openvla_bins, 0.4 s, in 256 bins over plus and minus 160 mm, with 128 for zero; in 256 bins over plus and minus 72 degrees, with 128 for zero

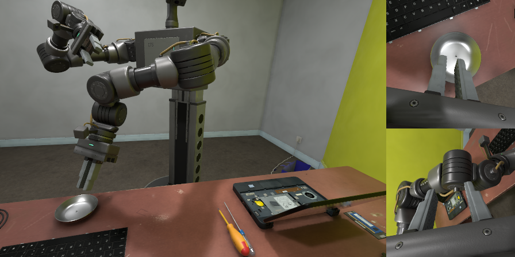R -299 -221 531, 51 69 -51, -67 70 26, 40. L -291 152 477, -24 95 -18, -93 -17 33, 13. Camera 389, 5 -95 -32

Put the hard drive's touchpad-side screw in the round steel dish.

128 128 128 128 128 128 94 193 111 132 138 119 124 31
